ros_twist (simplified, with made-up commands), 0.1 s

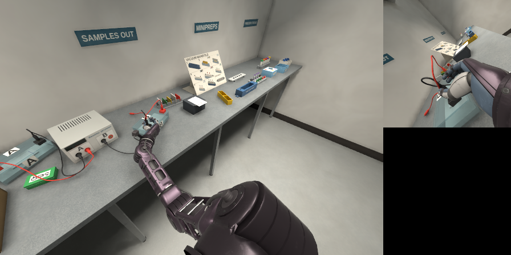R 631 -347 114, 97 -24 0, -24 -97 1, 21, tips 13 22 105, 20 56 105, 5 56 105, -9 34 56, -18 33 50. Base. Head -50 40. Camera 105 -67 543, 49 -58 -65, -77 -64 0

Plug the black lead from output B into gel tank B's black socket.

twist: {linear: {x: 0.000, y: 0.000, z: 0.000}, angular: {x: 0.00, y: 0.00, z: 0.00}}
gripper: {position: 0.009}
thumb: {thumb_x: 0.010, thumb_y: 0.080, thumb_z: -0.030}
index: {index_x: -0.010, index_y: -0.040, index_z: -0.010}
middle: {middle_x: 0.000, middle_y: -0.040, middle_z: -0.020}
ring: {ring_x: 0.000, ring_y: 0.001, ring_z: -0.020}
little: {little_x: 0.008, little_y: 0.000, little_z: -0.011}
cmd_vel: {linear: {x: 0.000, y: 0.000}, angular: {z: 0.00}}
head: {pan: 0.00, tilt: 0.00}
